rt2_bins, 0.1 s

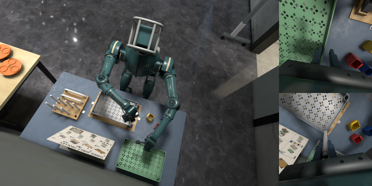R 503 70 892, 0 1 -100, -71 71 1, 16. L 624 256 754, 0 -1 -100, -100 1 0, 26. Base. Camera 763 111 1949, -42 -3 -91, -30 95 10

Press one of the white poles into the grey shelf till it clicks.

0 127 128 126 128 128 128 254 128 128 128 128 128 128 196 128 128 128
